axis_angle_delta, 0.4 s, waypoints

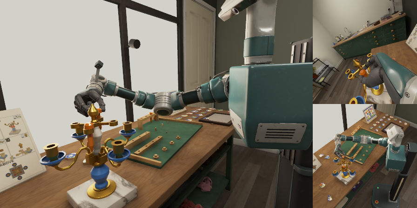R 543 54 282, -75 49 -43, 55 84 0, 10, tips 16 29 124, 16 63 125, 7 45 62, -10 43 56, -22 42 51. Base. Camera 248 553 399, 19 -96 -19, -98 -18 -4

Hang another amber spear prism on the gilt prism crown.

position: -0.1 0.0 -1.6; gripper: 0.0; thumb: 0.0 1.1 -0.3; index: 0.1 -0.9 -0.2; middle: 0.0 -0.1 0.1; ring: 0.0 0.0 0.0; little: 0.0 0.0 0.0
base: 0.0 0.0 0.0
